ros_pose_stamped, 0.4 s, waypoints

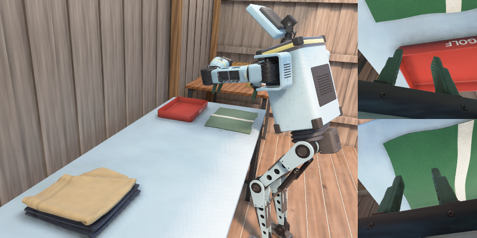R 324 -119 131, 12 4 -99, -38 92 -1, 45. L 542 17 152, 28 0 -96, 1 100 1, 46. Base. Camera -627 1581 636, 65 -68 -34, -71 -70 4
right_pose: {position: {x: 0.3245, y: -0.1187, z: 0.1312}, orientation: {x: -0.195, y: 0.979, z: 0.010, w: 0.065}}
right_gripper: {position: 0.0451}
left_pose: {position: {x: 0.5423, y: 0.0166, z: 0.1520}, orientation: {x: 0.005, y: 0.990, z: 0.002, w: 0.141}}
left_gripper: {position: 0.0462}
base: {forward: 0.0000, left: 0.0000, turn_left: 0.000}

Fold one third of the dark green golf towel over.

right_pose: {position: {x: 0.3318, y: -0.1589, z: 0.0508}, orientation: {x: -0.205, y: 0.979, z: -0.003, w: -0.010}}
left_pose: {position: {x: 0.5514, y: -0.0687, z: 0.0517}, orientation: {x: -0.175, y: 0.979, z: 0.023, w: 0.103}}
